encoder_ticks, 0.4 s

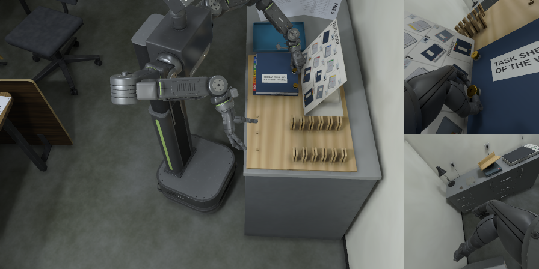R joints -3 127 15 128 -104 66 -1, 496 -343 516, 83 20 -53, -4 -91 -41, 81, tips 13 -10 103, 18 89 104, 3 90 105, -11 90 102, -24 88 86. L joints 50 71 -93 74 -36 26 98, 450 433 46, 0 -1 -100, -77 64 0, 11, tips 17 -23 91, 14 -55 92, 6 -38 53, -8 -36 47, -18 -35 43. Torso joints 887. Base. Camera 765 -1049 1624, -31 48 -82, 89 44 -8
2011,3496,2223,3503,866,2804,2039,81,13,-10,103,18,89,104,3,90,105,-11,90,102,-24,88,86,2612,2852,992,2884,1634,2341,3160,11,17,-23,91,14,-55,92,6,-38,53,-8,-36,47,-18,-35,43,887,0,0,2048

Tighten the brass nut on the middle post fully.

2011,3496,2223,3503,866,2804,2040,81,13,-10,103,18,89,104,3,90,105,-11,90,102,-24,88,86,2611,2852,993,2884,1635,2343,3156,14,17,-21,91,14,-57,92,6,-38,53,-8,-36,48,-18,-35,43,887,0,0,2048
